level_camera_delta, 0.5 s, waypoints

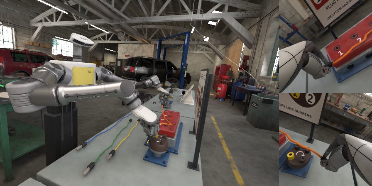R 73 292 575, 13 97 22, 88 -1 -48, 2, tips 17 38 133, 17 63 134, 7 49 68, -11 47 60. L 239 298 1171, 4 100 -3, -93 5 37, 2, tips 17 -38 133, 18 -63 134, 7 -49 67, -11 -46 60. Base. Camera 461, 1 18 98, 100 -8 0

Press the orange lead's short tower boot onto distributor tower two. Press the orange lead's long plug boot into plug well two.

R433485568530505486498t503528488i505473487m500499500r500500500 L432590523508500502498t503472488i505527487m500500500r500501501 B500500500
